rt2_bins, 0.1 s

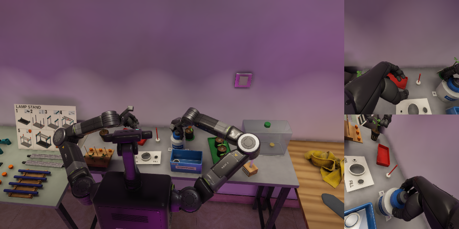R 486 -130 135, 0 -1 -100, 76 65 0, 52, tips 17 13 124, 21 80 125, 4 80 126, -12 72 122, -28 74 109. L 446 88 224, 17 -47 -87, -94 -34 0, 31, tips 15 -24 124, 23 -70 126, 6 -70 125, -10 -40 66, -21 -39 60. Base. Camera -469 -251 1089, 76 12 -64, 11 -99 -5

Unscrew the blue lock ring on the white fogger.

0 128 128 128 129 128 113 108 128 127 128 128 129 128 128 130 128 128 129 128 128 129 128 128 128 128 128 128 128 172 128 128 128 128 128 128 128 128 128 128 128 128 128 128 128 128 128 128
